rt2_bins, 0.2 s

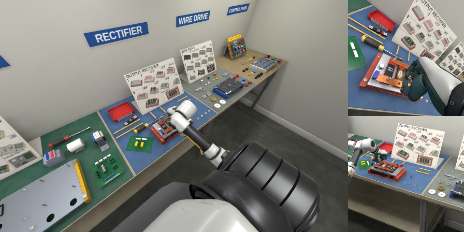R 430 -349 111, 3 -1 -100, 98 -19 3, 2, tips 17 33 106, 18 57 108, 7 44 64, -9 41 57, -21 41 52. Base. Head -39 48. Camera 51 -53 698, 52 -42 -74, -63 -77 0

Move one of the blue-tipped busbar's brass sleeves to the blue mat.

0 134 84 126 128 128 121 255 128 128 128 128 128 128 128 128 128 127 129 128 128 128 128 128 128 128 128 128
